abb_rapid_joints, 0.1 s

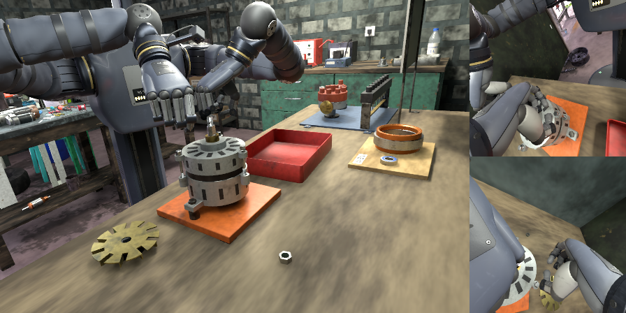R joints 105 36 -89 115 67 -93 88, 523 -106 191, 1 1 -100, 98 -18 1, 5, tips 17 32 106, 18 62 108, 7 43 74, -10 40 66, -22 39 59. L joints 81 24 -63 91 110 -89 -47, 463 11 177, 0 0 -100, 44 90 0, 6, tips 18 -32 106, 18 -62 108, 6 -44 74, -10 -40 66, -21 -39 60. Torso joints 609. Camera 1002 -344 345, -75 55 -37, 62 78 -9
T_ROB_R: MoveAbsJ [104.5,35.9,-88.8,114.7,67.4,-92.7,87.8], vmax, fine, tool0;
T_ROB_R: g_MoveTo 5.2;
T_ROB_R: Set_thumb [17.2,32.3,106.1];
T_ROB_R: Set_index [18.1,61.5,107.9];
T_ROB_R: Set_middle [6.5,43.4,74.2];
T_ROB_R: Set_ring [-9.9,40.5,66.1];
T_ROB_R: Set_little [-21.5,38.7,59.2];
T_ROB_L: MoveAbsJ [81.1,24.2,-62.6,91.2,110.1,-89.3,-46.6], vmax, fine, tool0;
T_ROB_L: g_MoveTo 5.6;
T_ROB_L: Set_thumb [17.6,-32.1,106.3];
T_ROB_L: Set_index [18.2,-61.7,108.0];
T_ROB_L: Set_middle [6.4,-43.5,74.0];
T_ROB_L: Set_ring [-9.8,-39.9,66.3];
T_ROB_L: Set_little [-21.4,-39.0,59.7];
Set_torso [609.0];

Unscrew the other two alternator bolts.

T_ROB_R: MoveAbsJ [105.9,33.3,-90.2,114.8,69.1,-98.7,98.1], vmax, fine, tool0;
T_ROB_R: Set_index [17.3,61.9,107.8];
T_ROB_R: Set_middle [6.6,43.6,73.7];
T_ROB_R: Set_ring [-9.9,40.5,66.0];
T_ROB_R: Set_little [-21.2,38.6,58.8];
T_ROB_L: MoveAbsJ [80.4,24.2,-62.9,91.7,109.5,-88.6,-46.6], vmax, fine, tool0;
T_ROB_L: g_MoveTo 5.3;
T_ROB_L: Set_thumb [17.6,-32.0,106.3];
T_ROB_L: Set_index [18.2,-61.2,107.4];
T_ROB_L: Set_middle [6.3,-43.6,74.8];
T_ROB_L: Set_ring [-9.8,-40.0,66.4];
T_ROB_L: Set_little [-21.3,-39.1,59.7];
